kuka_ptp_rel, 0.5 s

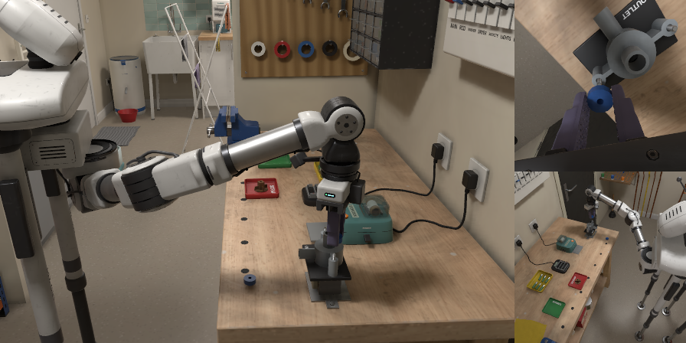R joints 69 110 -79 55 -79 109 -155, 717 -396 153, 1 0 -100, 58 81 1, 25. Torso joints 521. Base. Camera 424 -1111 597, 18 91 -38, 98 -20 -1

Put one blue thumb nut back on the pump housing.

PTP_REL {A1 1.63, A2 -1.84, A3 -0.30, A4 3.68, A5 -0.41, A6 -1.90, A7 1.02}
GRIP(0.9)
